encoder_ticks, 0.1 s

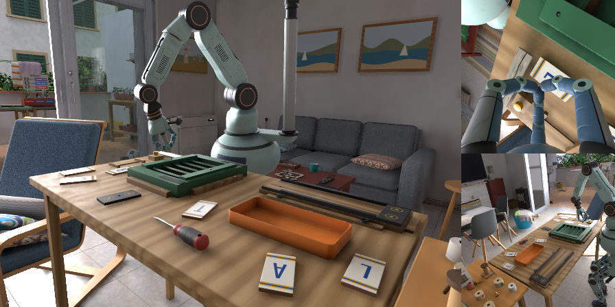R joints 33 25 121 -4 49 -17, 225 -207 68, -39 9 -92, 89 -21 -40, 2, tips 0 -10 133, 11 6 133, -4 3 133. Torso joints 253. Base. Camera 1191 591 319, -87 -45 -21, -47 88 3
2428,2334,3423,1997,2603,1853,2,0,-10,133,11,6,133,-4,3,133,253,0,0,2048

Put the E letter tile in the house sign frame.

2425,2343,3424,1997,2594,1856,40,0,-30,135,29,17,137,-29,17,137,253,0,0,2048
